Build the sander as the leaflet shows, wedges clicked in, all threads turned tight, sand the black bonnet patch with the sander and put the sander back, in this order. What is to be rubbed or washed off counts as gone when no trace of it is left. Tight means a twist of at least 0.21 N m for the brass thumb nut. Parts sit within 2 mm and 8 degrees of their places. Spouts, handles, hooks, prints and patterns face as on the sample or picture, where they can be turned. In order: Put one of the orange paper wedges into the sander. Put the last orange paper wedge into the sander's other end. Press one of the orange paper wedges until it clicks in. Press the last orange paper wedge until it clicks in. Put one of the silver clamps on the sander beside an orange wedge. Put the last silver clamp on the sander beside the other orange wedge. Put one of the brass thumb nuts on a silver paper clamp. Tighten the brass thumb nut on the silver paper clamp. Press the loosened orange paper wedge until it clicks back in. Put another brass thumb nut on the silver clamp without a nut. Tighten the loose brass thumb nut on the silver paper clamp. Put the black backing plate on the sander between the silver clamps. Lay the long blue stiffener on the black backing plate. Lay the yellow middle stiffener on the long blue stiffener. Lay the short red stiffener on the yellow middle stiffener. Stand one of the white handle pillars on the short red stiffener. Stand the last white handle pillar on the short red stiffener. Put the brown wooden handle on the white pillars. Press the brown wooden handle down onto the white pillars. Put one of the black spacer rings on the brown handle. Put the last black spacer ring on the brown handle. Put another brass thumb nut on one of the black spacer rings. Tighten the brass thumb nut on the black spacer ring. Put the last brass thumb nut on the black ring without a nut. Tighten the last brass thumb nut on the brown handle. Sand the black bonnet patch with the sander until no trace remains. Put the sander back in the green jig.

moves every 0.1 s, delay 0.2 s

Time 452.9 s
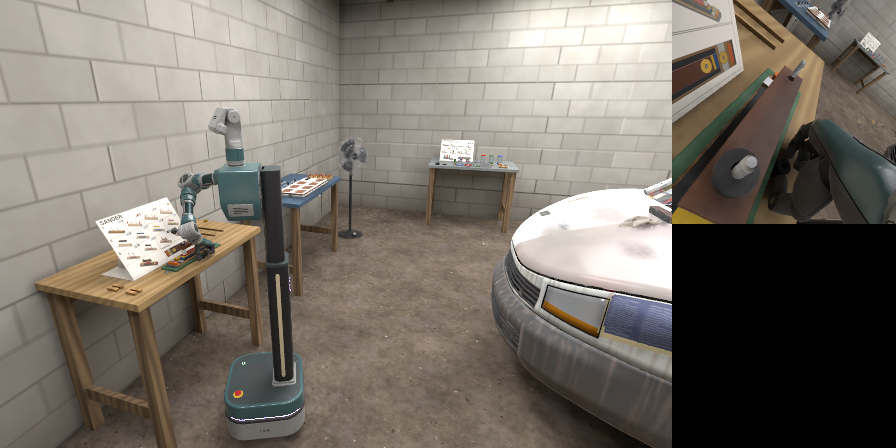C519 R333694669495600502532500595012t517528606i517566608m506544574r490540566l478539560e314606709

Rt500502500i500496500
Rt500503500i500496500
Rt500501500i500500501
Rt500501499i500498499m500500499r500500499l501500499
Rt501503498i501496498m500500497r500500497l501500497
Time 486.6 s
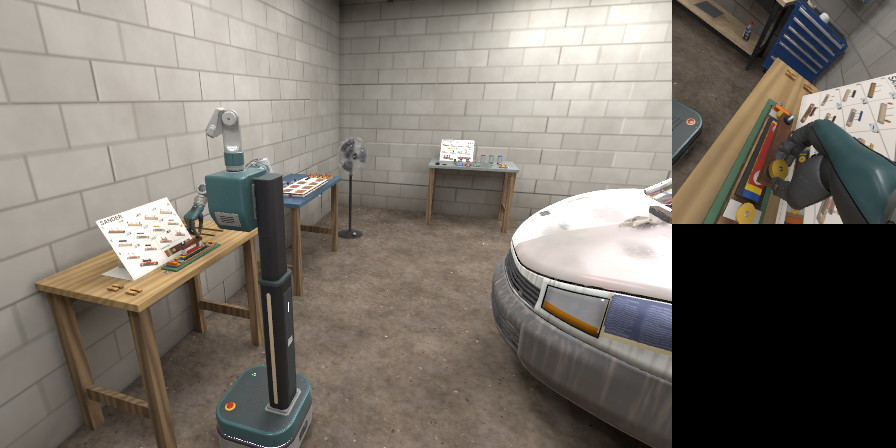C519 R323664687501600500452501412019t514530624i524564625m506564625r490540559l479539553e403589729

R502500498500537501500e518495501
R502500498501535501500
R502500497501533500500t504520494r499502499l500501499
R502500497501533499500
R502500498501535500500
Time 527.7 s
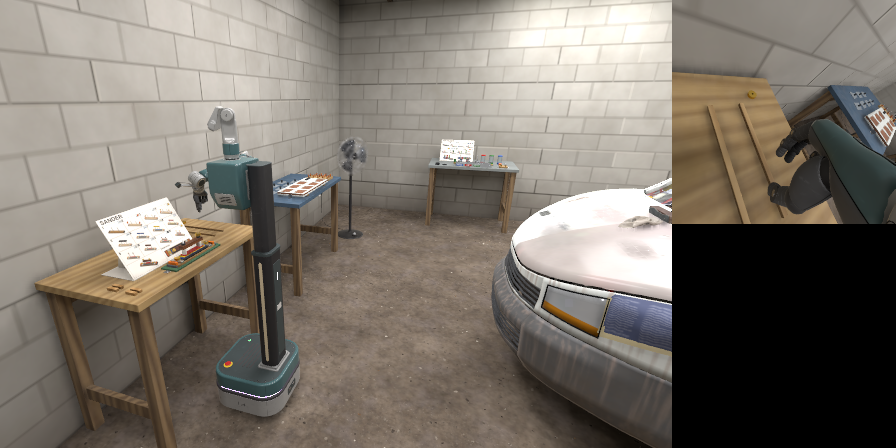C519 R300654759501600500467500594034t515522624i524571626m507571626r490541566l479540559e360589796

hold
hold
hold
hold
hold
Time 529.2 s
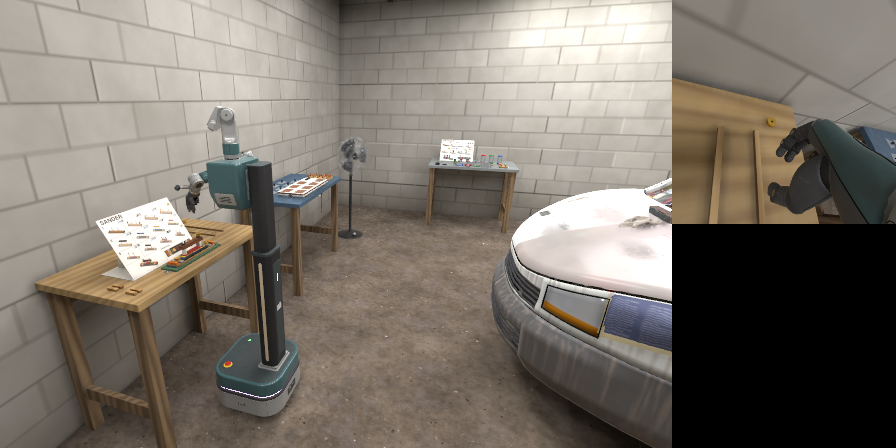C519 R282662777501600500435501576035t515522624i524571626m507572626r490541566l479540559e367589798

R465513532499480502500
R466514532500480502500
R469518528500480501500e478506492
R474523523500482501500e476508490
R483522514500487502500
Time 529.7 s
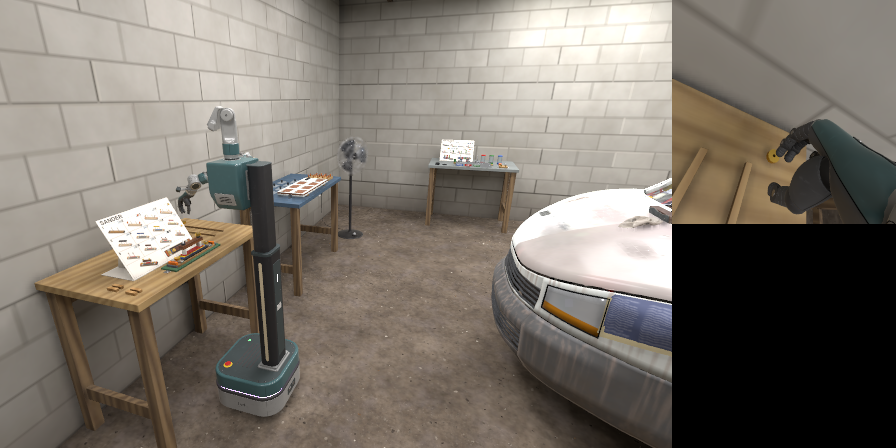C519 R264669794501600500413501549035t515522624i524571626m507572626r490541566l479540559e363592797

R493520506500493502500
R499512500500497501500
hold
hold
hold
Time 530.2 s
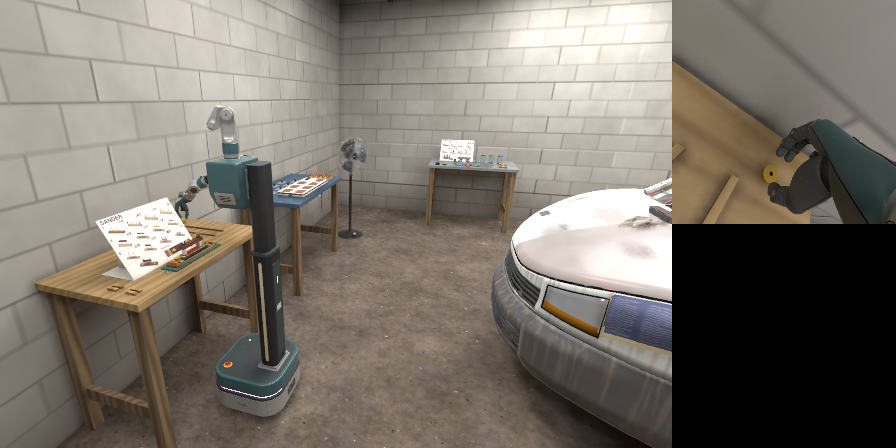C519 R257680801500600500405500531035t515522624i524571626m507572626r490541566l479540559e356596794

hold
hold
R502499497
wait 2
R501499498
hold
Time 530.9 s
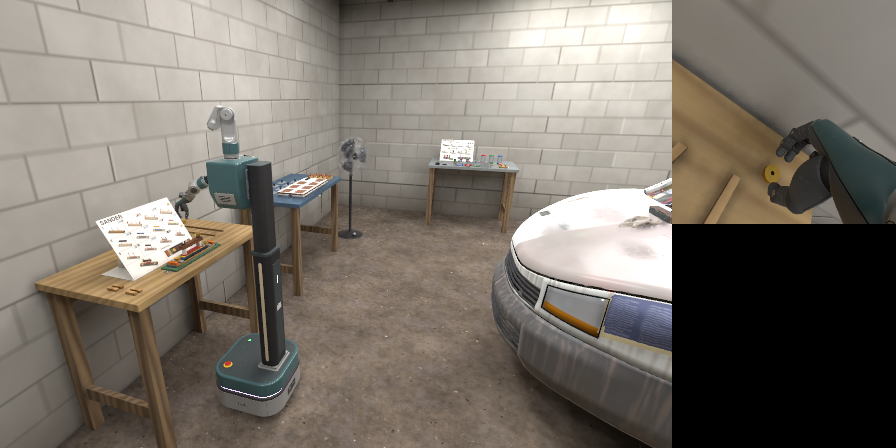C519 R257680801500600500405500531035t515522624i524571626m507572626r490541566l479540559e356596794

hold
R500506501
R499513504
R499516504
R499513501
R501511499
R501509498
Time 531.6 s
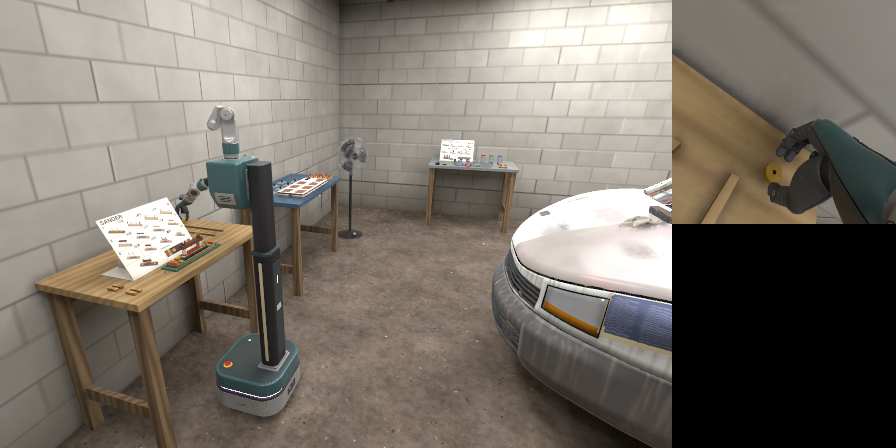C519 R256685802500600500405500531035t515522624i524571626m507572626r490541566l479540559e354598793

R501505498
hold
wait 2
Rt500505500i500494500m500494500
hold
Ri500494500m500494500
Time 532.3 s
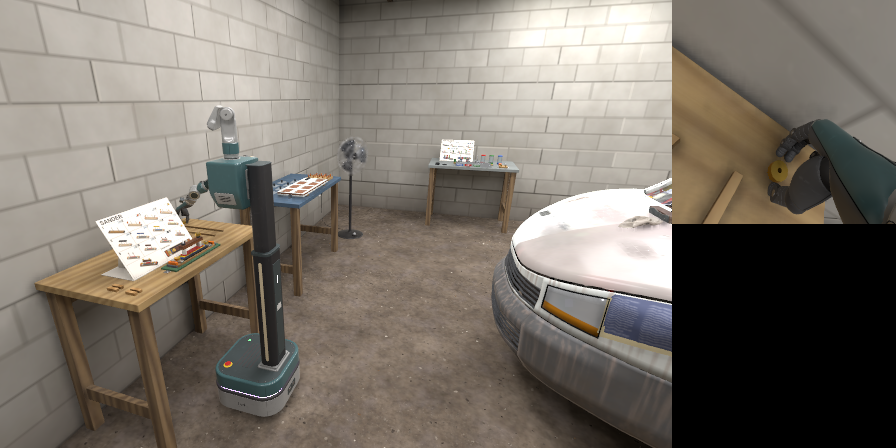C519 R256688802500600500405500531035t515522624i524571626m507572626r490541566l479540559e353600792

Rt500504500i500494500m500494500
Rt500504500i500494500m500494500
Rt500499500i500499499m500494499
hold
Rt501508499i499495499r500500499
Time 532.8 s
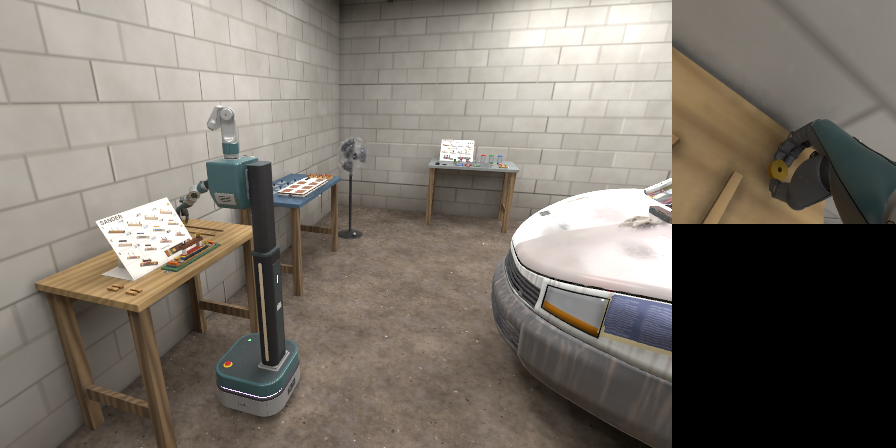C519 R256688802500600500405500531021t514527625i524563626m507563626r490541566l479540559e353600792

Rt501515497i499492499m499497498r500500497l500500498
Rt501514497
Rt501512497m500496498r500500497l501500497
Rr500500497
Ri498492497r500500497l501500498
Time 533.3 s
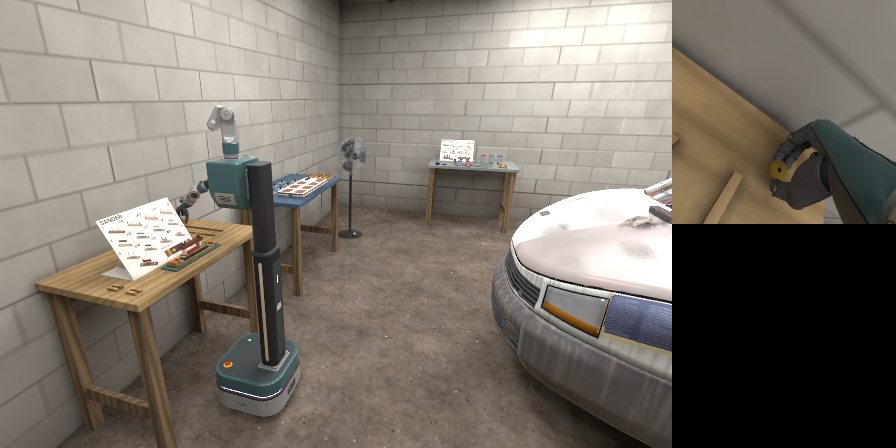C519 R256688802500600500405500531019t514528625i524562626m506561625r490541564l479540558e353600792

Rr500500497l500500498
Rt502512497r500500497l500500498
R501498498t502513497l500500498
R501489498501498500500i499492498r500501497l500501498
R502479498501494500500i499491498l500501498
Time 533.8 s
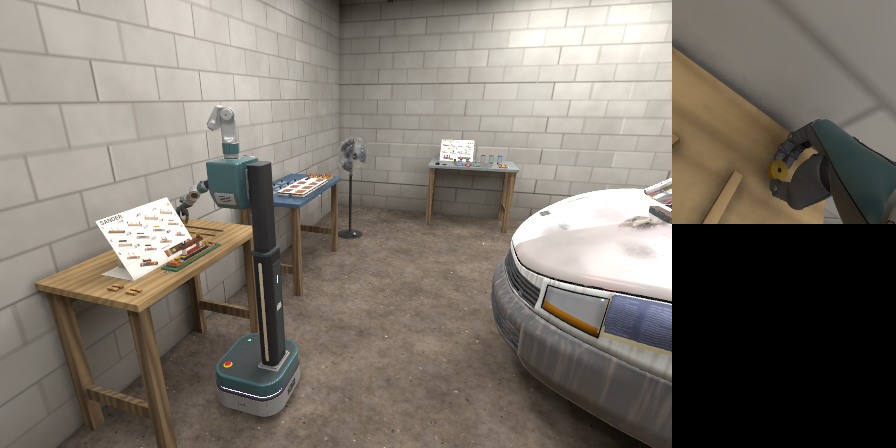C519 R256688802500600500405500531019t514527625i524562626m507561625r490540560l479540554e353600792

R503469497500489501500m499495498
R506466495500483501500t502514496r499501499l500501499
R512467489500480500500i498491497
R519472484500479500500t503514496r499501499e522490510
R525480479500479500500t503515496i498490496r500501499e524492509
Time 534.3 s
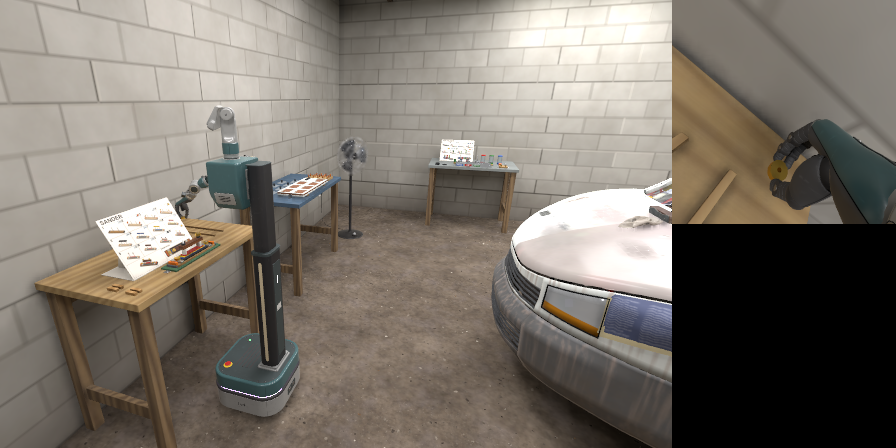C519 R257678802500600500402499518019t514528625i524562626m506561625r490541557l479541551e357596794

R528485478500479500500
R529488477500479500500
R529490477499479500500t502515496
R529489477499479500500
R529489476500479500500
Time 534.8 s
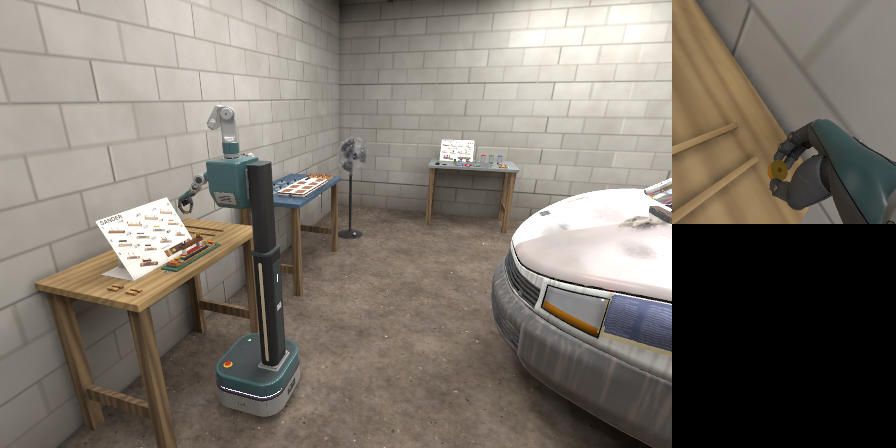C519 R268668793499600501402500482019t514528624i524562626m506561625r490543556l478542551e370592799

R529489476500479500500
R528489477500480500500
R529489477500480499500
R529489477500479499500
R529489477500479500500
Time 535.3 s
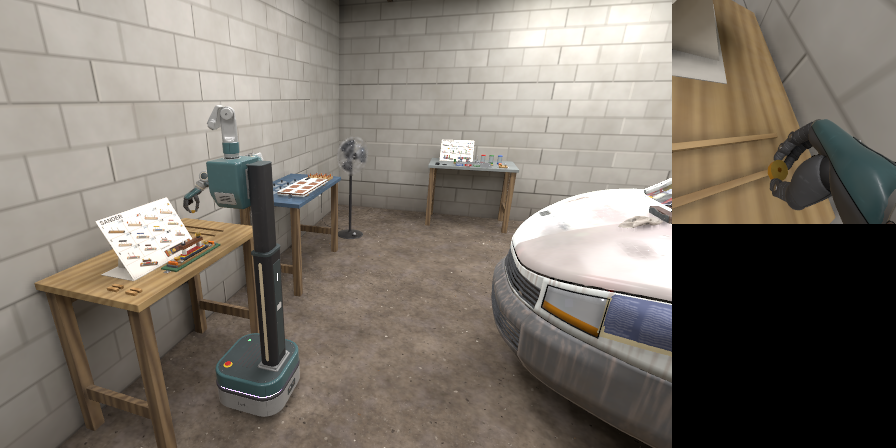C519 R282663782499600500414499449019t514528624i524562626m506561625r490543556l478542551e381592801

R528489477500479500500
R529489476500479500500
R529489477500479499500
R529490477499480499500
R528490477499480499500
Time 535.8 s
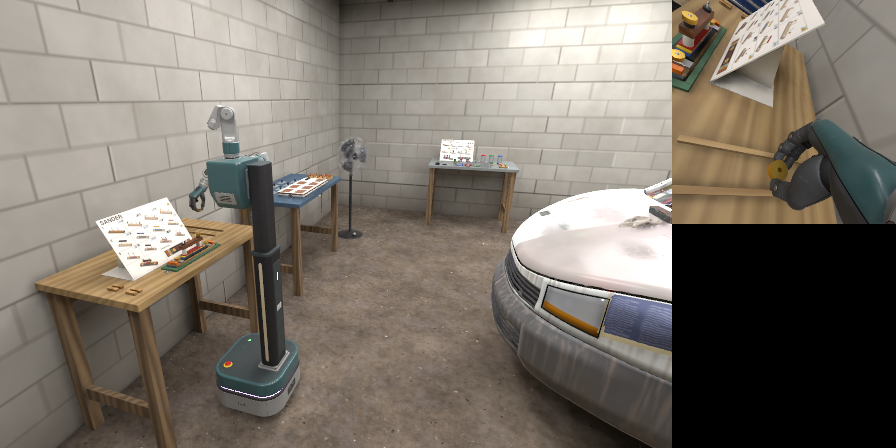C519 R296658771499600501438500421019t514528624i524562626m506561625r490543556l478542551e388591801

R527490477500480500500
R526490479500481500500i498489497m500496499r500501500
R521492483500485500500
R515494488500490500500
R508497493500495499500
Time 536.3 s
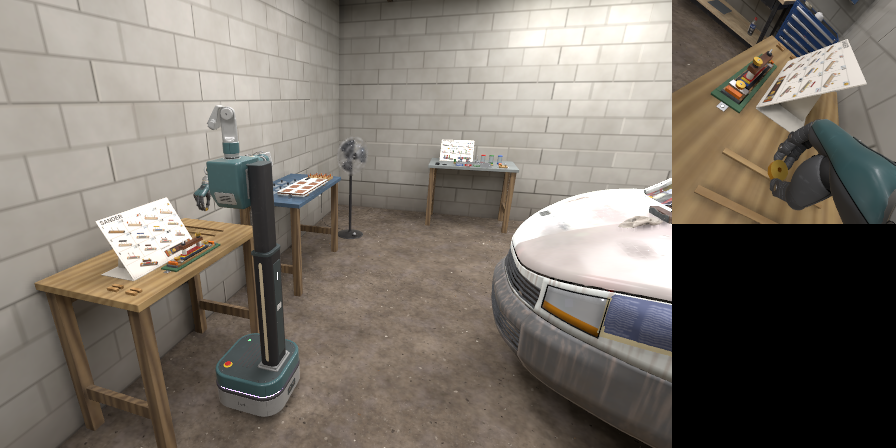C519 R310653760499600500469500405019t514528624i524562626m506561625r490543556l478542551e393590801

hold
hold
R500500499500500500500
hold
hold
